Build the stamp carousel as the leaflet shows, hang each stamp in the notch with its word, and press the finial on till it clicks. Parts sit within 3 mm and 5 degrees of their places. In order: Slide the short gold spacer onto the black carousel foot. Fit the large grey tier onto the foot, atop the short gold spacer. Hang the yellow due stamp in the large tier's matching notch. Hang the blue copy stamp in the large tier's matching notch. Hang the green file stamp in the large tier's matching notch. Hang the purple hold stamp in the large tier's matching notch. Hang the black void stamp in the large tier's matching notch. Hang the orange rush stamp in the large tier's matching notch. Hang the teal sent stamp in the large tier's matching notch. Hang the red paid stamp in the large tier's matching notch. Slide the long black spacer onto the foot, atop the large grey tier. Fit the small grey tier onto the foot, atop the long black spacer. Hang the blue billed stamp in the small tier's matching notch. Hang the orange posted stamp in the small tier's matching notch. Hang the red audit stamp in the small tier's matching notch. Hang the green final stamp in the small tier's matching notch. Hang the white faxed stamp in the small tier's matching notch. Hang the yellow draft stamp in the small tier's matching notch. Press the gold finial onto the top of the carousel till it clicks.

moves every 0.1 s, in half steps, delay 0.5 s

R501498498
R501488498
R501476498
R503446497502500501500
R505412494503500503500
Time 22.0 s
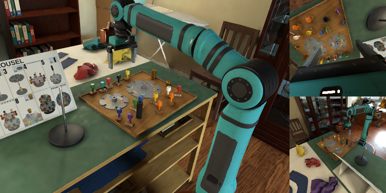C532 R485609490500600500423500436110

R514378486509500508500
R522354477517500514500
R537342463526500522500
R550340451533500529500
R556352445538500533500
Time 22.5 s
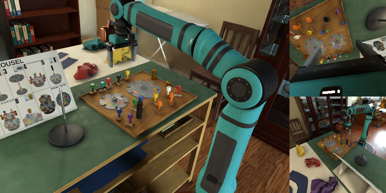C532 R485606490500600500423500436110

R556364445540500533500
R547392454534500528500
R534420466525500520500
R520450478515500514500
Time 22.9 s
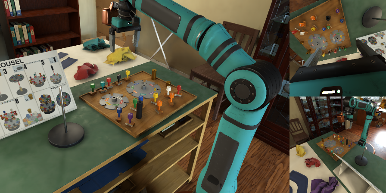C532 R487586487494600507423500436110

R511474488
hold
hold
hold
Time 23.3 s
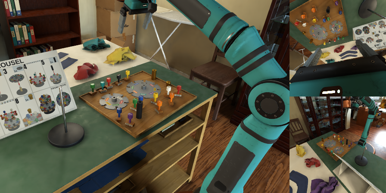C532 R496564479477594527423500436110

hold
hold
R503496497
R504496496
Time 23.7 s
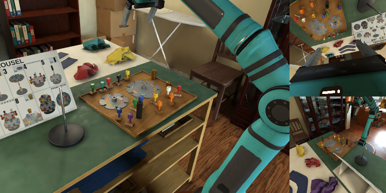C532 R498558476472590533423500436110

hold
hold
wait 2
E496510
E486534
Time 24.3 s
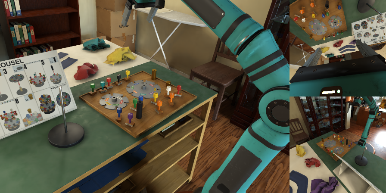C532 R498558476472590533423500436110

E475562
E467580
E469575
hold
hold
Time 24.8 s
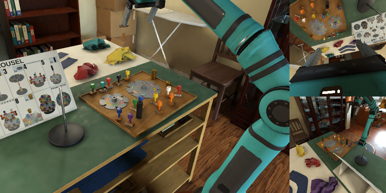C532 R498558476472590533423500436110

hold
hold
hold
hold
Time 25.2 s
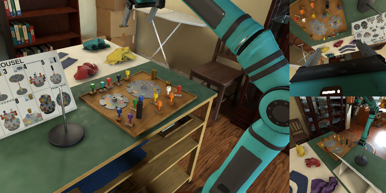C532 R498558476472590533423500436110

hold
R506506508498504499460
R510518522495510496460
R520540548489522491460
R528560574483534486460
R537580599475546483500
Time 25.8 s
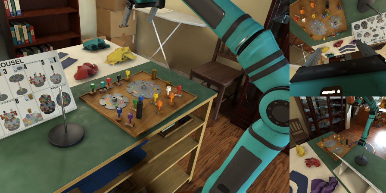C532 R498558476472590533423500436110

R544594616468554483500
R547600622465560484500
R548602626463562485500
R546602625462562488500
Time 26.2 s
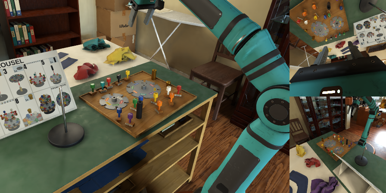C532 R500561480476592532420500441054

R544602625461560492500
R542602624462560496500
R541602623462560499500
R539600622462560502500
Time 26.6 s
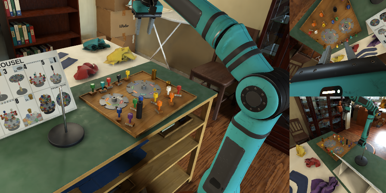C532 R506576498492598520406499466043

R539600623462560505500
R536600625461560508500
R534598626463560511500
R531598626464560514500
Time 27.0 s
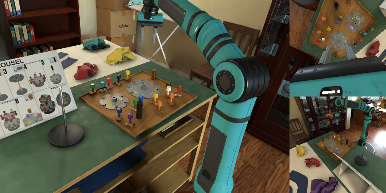C532 R513592518499600500400499498043

R530598626466560517500
R529596628467560520500
R528596629469560522500
R528596629472560526500
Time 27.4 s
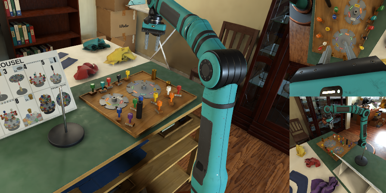C532 R518608537493598480405499531043

R527594628474558529500
R525594615478554526500
R520592598482544524500
R513578565489530517500
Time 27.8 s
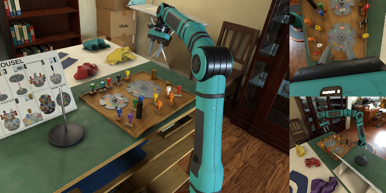C532 R523624558475591467420500560043

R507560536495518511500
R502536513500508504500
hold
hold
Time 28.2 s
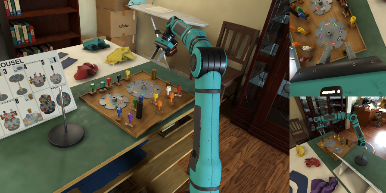C532 R527639578452581466442500581043

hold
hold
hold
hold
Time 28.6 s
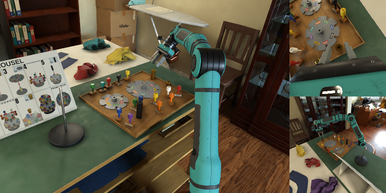C532 R528649584444576468451500587043

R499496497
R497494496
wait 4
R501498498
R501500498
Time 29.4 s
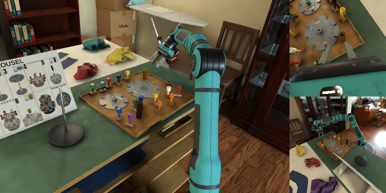C532 R528649584444577468451500587043

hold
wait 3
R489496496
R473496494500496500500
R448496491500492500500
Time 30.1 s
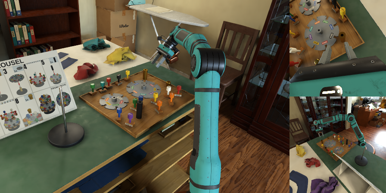C532 R528649584444577468451500587043

R430496490500490500500
R432496490500490500500
R442494491500492500500
R467494493
hold
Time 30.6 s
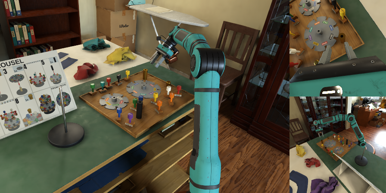C532 R526649584444577468450500587043

hold
R499498497
hold
hold
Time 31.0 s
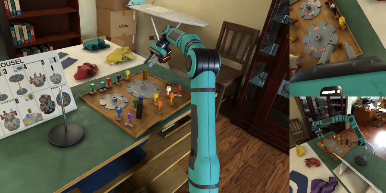C532 R516649583446577465446500584043

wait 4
R499508497
R499522497
R499542497
R501556498
R501556498
R501548498
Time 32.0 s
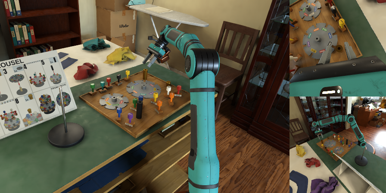C532 R515649583446576465445500584043

R499530497
R501516496
hold
hold
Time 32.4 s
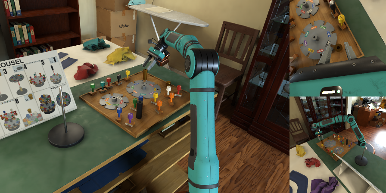C532 R515656583446576465445500584043

hold
R499496497500500500460
R498496499500500500460
R498496499500500500470
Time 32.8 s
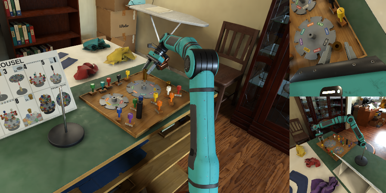C532 R515661583446576464445500584043

hold
hold
hold
R501482496
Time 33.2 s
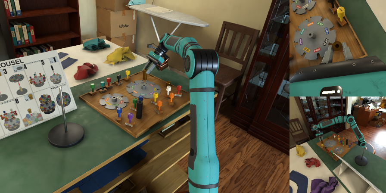C532 R515662583446576465445500584027

R498466492
R486448474
R470438447502498501500
R447434413500496500500
R431432383500494500500
R417432364500492500500
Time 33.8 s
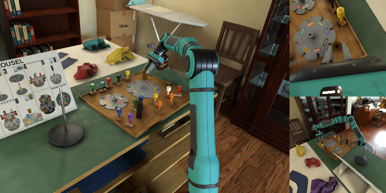C532 R514662583446576464445501584027

R414434355500492500500
R412436352500492500500
R412436350500492500500
R413436351
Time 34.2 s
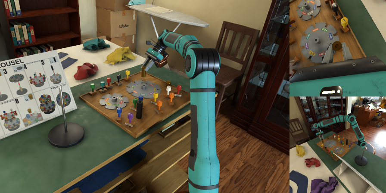C532 R511654577446576464445500583027

R411434350499494502500
R412434351499494502500
R410434351499492502500
R411434350500492500500
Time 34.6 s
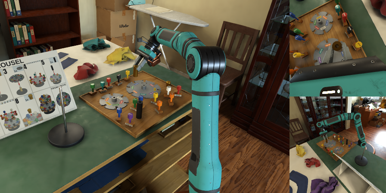C532 R498644556448577462441500581027

R411434351500492500500
R412436351500492500500
R412436352
R411434351499492502500
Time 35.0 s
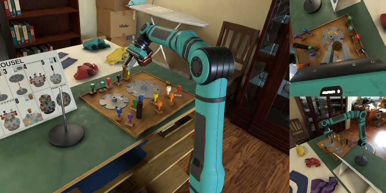C532 R484635533449577461439500579027

R412434351
R410434350499492502500
R411434351499492501500
R411434351500492500500
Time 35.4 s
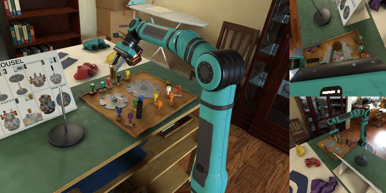C532 R470625510451577459436500576027

R411434352500492500500
R411434352500494503500
R414436356500494503500
R423442370499494501500
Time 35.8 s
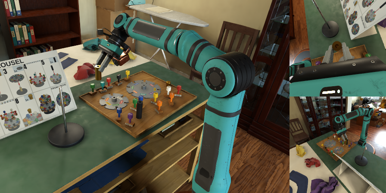C532 R456616487453577457433500574027

R436450391499494501500
R455470423
R474486453
R489496477
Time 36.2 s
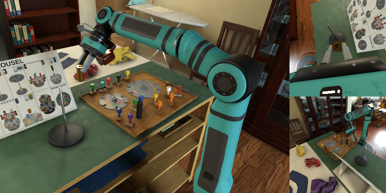C532 R442606464455577455430500571027

hold
R500498497
R501496499
hold
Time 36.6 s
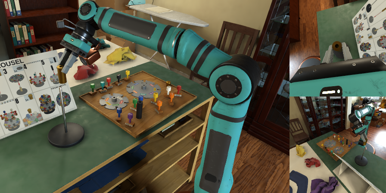C532 R431599445456577454428500569027

hold
hold
hold
R504496502
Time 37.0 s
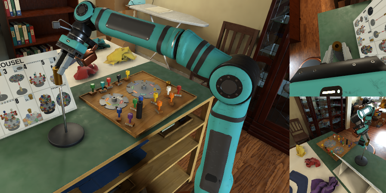C532 R429599442456577453427500569027

R507496502
hold
hold
R503496500
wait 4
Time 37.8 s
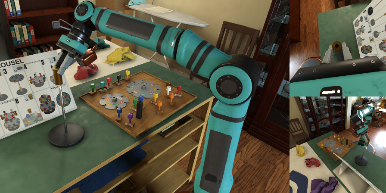C532 R429599443456577453427500569027

hold
R506506500
R506514500
R507520502
R506522500
R506520500
R503518500
R503510500
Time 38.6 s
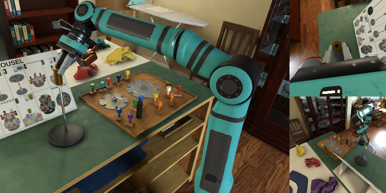C532 R429599443456577453427500569027

hold
hold
hold
R503510500
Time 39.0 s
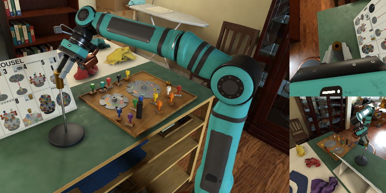C532 R430603443456576453427500569027

R503528500
R503554500
R504576499
R504592499
R504600499
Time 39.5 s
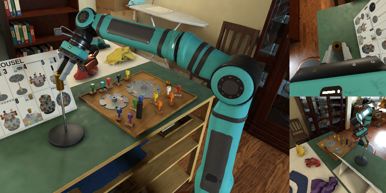C532 R430605443456577453427500569027

R503602500
R503602500
R503602500
R503604500
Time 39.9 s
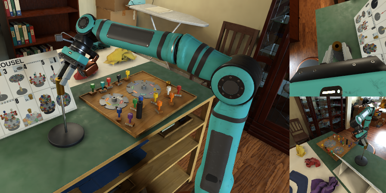C532 R430612443456576453427500569027

R504602499
R504602499
R504594499
R503584500
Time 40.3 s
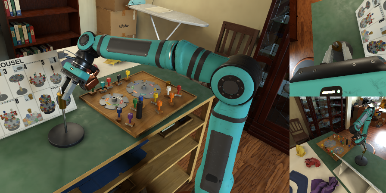C532 R430628443456576453427500569027

R503564500
R503542500
R503520500
hold
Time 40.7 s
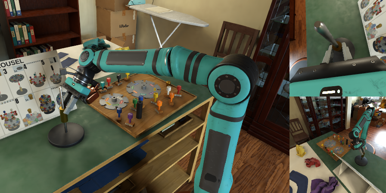C532 R430645443456576453427500569027

hold
hold
R501498499500500500515
hold
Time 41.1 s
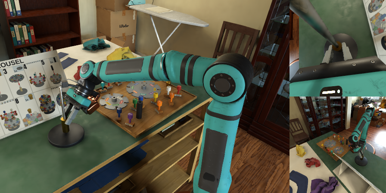C532 R430657443456576453427500569027

hold
hold
R503498500
hold
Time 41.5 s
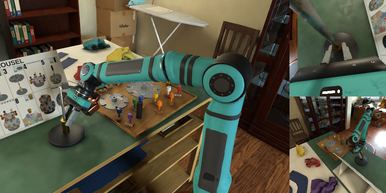C532 R430658443456576453427500569027

hold
R511492509
R522484520
R544472544
R565464568
R584468594
R596478616
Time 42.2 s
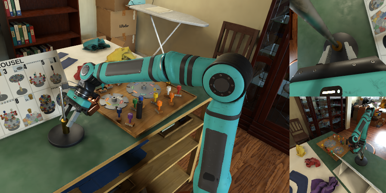C532 R430658443456576453427500569042

R604492630
R607502636
R607506638
R607508638
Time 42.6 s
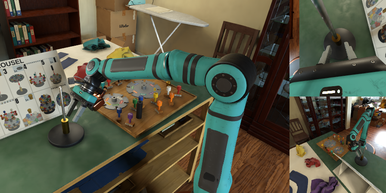C532 R436654450456576453428500569042

R607508638
R608508637
R608508637501498499500
R607508636
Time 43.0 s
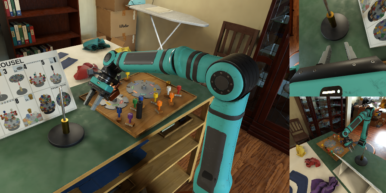C532 R452653470455576453428500569042

R605510637
R606510636
R607508638
R607508638
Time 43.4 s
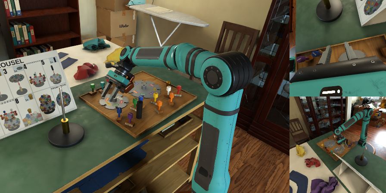C532 R468654491455576453428500569042

R607508638
R603510636
R598508628
R588508615
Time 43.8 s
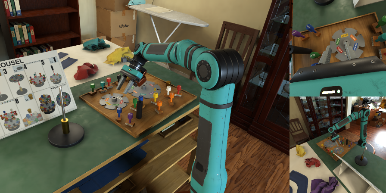C532 R485656513456576453427500568042

R569506589
R549504561
R527500535
hold
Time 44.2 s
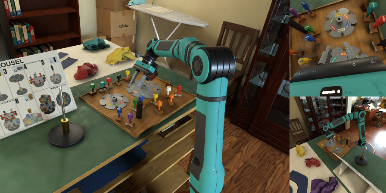C532 R501657534456576453427500568042

R504498504
hold
hold
hold
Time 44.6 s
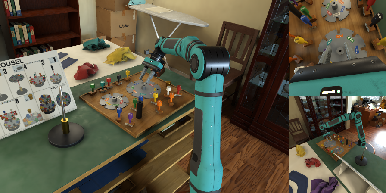C532 R512659549456576453427500568042

hold
R497498497
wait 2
R499508496
R499518496
R496536496
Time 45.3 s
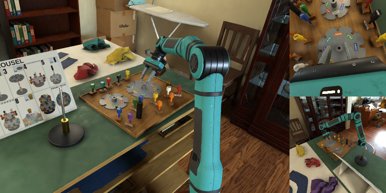C532 R513659550456577453427500568042

R497550497
R497552497
R500542497
R500526497
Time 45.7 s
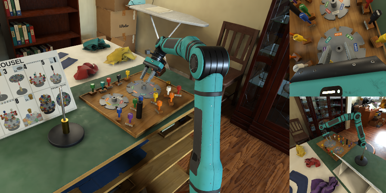C532 R513659550456577453427500568042

R500514497
R500506497
hold
hold
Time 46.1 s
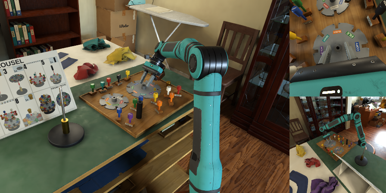C532 R512667550456576453427500568042

R500496497500500500460
R500496497500500500460
R500496497500500500462
hold
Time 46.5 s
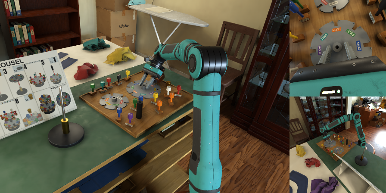C532 R512670550456577453427500568042

hold
hold
R500482497
R496466493
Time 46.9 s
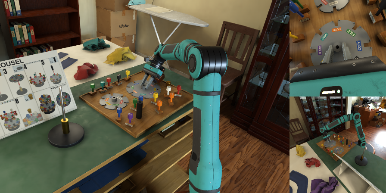C532 R512670550456577453427500568028

R482444475
R463428452
R440416422
R423412397
R411410381
R405410375
R402410372
